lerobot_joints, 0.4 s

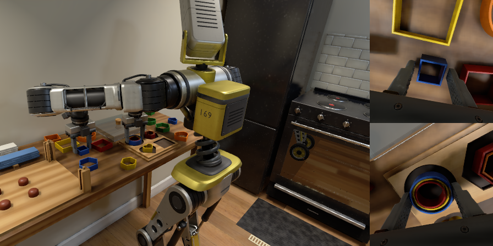R joints 62 9 -84 95 -117 94 -85, 362 34 36, -1 0 -100, -20 -98 0, 66. L joints 80 52 -102 98 80 -71 51, 439 257 24, 0 0 -100, 4 -100 0, 53. Torso joints 417. Base. Camera -483 687 588, 59 -71 -39, -74 -67 10
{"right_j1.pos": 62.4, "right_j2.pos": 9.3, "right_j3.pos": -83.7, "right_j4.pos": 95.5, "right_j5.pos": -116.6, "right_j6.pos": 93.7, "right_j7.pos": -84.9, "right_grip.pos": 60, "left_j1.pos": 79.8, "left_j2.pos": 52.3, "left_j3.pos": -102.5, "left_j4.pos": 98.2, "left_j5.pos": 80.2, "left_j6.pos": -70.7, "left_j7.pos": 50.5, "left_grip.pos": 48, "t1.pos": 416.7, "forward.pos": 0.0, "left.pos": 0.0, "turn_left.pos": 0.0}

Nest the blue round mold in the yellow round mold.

{"right_j1.pos": 62.2, "right_j2.pos": 9.3, "right_j3.pos": -84.2, "right_j4.pos": 95.7, "right_j5.pos": -117.5, "right_j6.pos": 93.3, "right_j7.pos": -84.4, "right_grip.pos": 69, "left_j1.pos": 79.7, "left_j2.pos": 52.3, "left_j3.pos": -102.5, "left_j4.pos": 98.3, "left_j5.pos": 80.0, "left_j6.pos": -70.6, "left_j7.pos": 50.7, "left_grip.pos": 32, "t1.pos": 416.7, "forward.pos": -0.1, "left.pos": 0.0, "turn_left.pos": 0.0}
